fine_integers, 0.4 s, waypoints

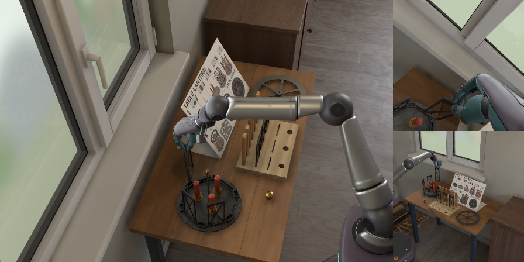R 710 -121 300, -1 0 -100, 100 0 -1, 0, tips 15 39 124, 24 54 126, 7 55 125, -10 42 56, -22 42 51. Base. Camera 315 852 1631, 22 -60 -77, -96 -28 -5
71015,-12091,30036,-22135,-22221,98,13,1514,3894,12413,2415,5358,12581,660,5455,12509,-999,4207,5603,-2205,4215,5076,0,0,0

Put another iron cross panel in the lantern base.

73555,-9978,21311,-22347,-21998,-69,0,1694,5289,11922,2210,4619,12320,551,4903,12215,-951,4083,5749,-2172,4216,5061,20,-22,0
